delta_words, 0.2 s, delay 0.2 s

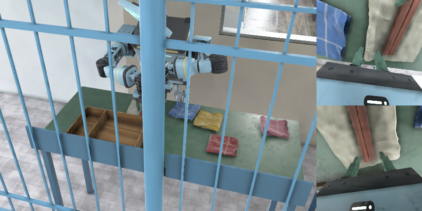R -80 1128 1559, 0 100 3, 95 1 -30, 58. L 21 1125 1657, -6 100 -5, -95 -4 30, 34. Base. Camera 1170, 0 58 82, 100 0 0

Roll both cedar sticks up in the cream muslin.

R down 3 tipaway 0 close 3 L right 0 B500500500
